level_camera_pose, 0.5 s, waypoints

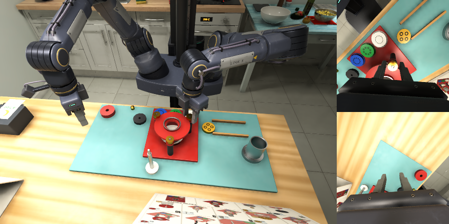R -295 452 403, 0 100 0, -48 0 88, 37. L 66 518 457, 1 100 0, 61 0 -79, 37. Base. Camera 1495, -2 73 68, 100 3 0
R426613351500600500452500588037 L517629364501600500561500421037 B500500500

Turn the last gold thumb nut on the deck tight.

L517629364500600500599500515037
